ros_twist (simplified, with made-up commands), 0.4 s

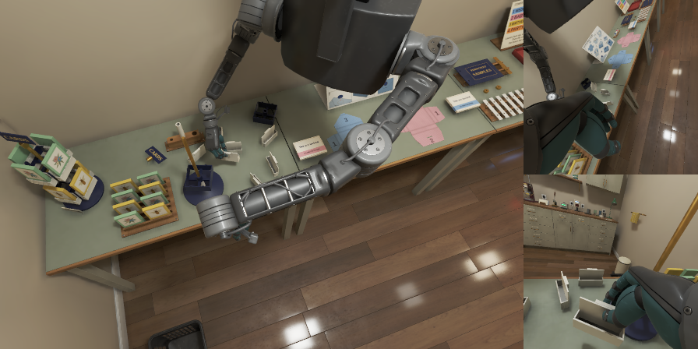R 212 -345 133, -5 35 -94, 96 27 5, 5, tips 15 36 124, 24 56 126, 7 56 125, -10 42 56. L 586 -31 494, 27 3 -96, 96 9 28, 23, tips 15 -28 125, 24 -66 126, 6 -66 125, -10 -40 66. Base. Camera 792 148 1311, -42 -22 -88, -44 90 -1

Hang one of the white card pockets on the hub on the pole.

right_twist: {linear: {x: 0.154, y: -0.173, z: 0.052}, angular: {x: -0.04, y: 0.08, z: 0.30}}
right_gripper: {position: 0.000}
right_thumb: {thumb_x: 0.000, thumb_y: 0.000, thumb_z: 0.000}
right_index: {index_x: 0.000, index_y: 0.000, index_z: 0.000}
right_middle: {middle_x: 0.000, middle_y: 0.000, middle_z: 0.000}
right_ring: {ring_x: 0.000, ring_y: 0.000, ring_z: 0.000}
left_twist: {linear: {x: 0.000, y: 0.000, z: 0.000}, angular: {x: 0.00, y: 0.00, z: 0.00}}
left_gripper: {position: 0.023}
left_thumb: {thumb_x: 0.000, thumb_y: 0.000, thumb_z: 0.000}
left_index: {index_x: 0.000, index_y: 0.000, index_z: 0.000}
left_middle: {middle_x: 0.000, middle_y: 0.000, middle_z: 0.000}
left_ring: {ring_x: 0.000, ring_y: 0.000, ring_z: 0.000}
cmd_vel: {linear: {x: 0.000, y: 0.000}, angular: {z: 0.000}}
